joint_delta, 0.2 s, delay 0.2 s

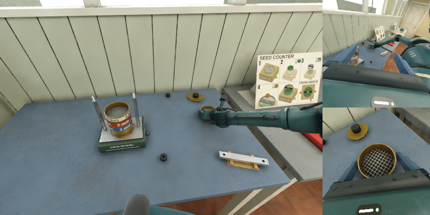R joints 76 46 -114 80 14 -42 -76, 640 -353 29, 78 -21 -59, -26 -96 -1, 110. L joints 18 54 60 134 -48 87 1, 239 271 491, 50 -85 -16, -86 -50 -3, 110. Torso joints 459. Base. Head -8 40. Camera 114 -12 547, 76 -11 -64, -14 -99 0

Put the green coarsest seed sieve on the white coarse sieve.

R495492501483499509501500
